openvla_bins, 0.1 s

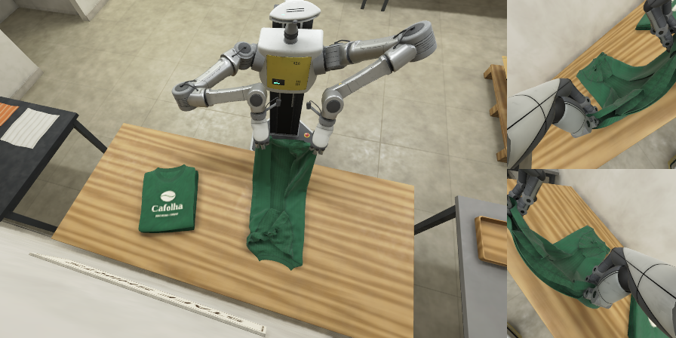R 49 -119 1148, 5 30 95, 7 95 -30, 0, tips 17 41 134, 26 54 136, 8 56 138, -11 52 132. L 271 -93 1120, 11 31 95, 31 -91 26, 0, tips 18 -46 132, 27 -55 136, 7 -51 135, -11 -51 132. Base. Camera 1220, -6 -45 -89

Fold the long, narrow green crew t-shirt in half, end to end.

128 129 125 129 128 128 0 128 128 128 128 128 128 128 128 128 128 128 128 129 130 126 128 128 128 0 128 128 128 128 128 128 128 128 128 128 128 128 128 128 128
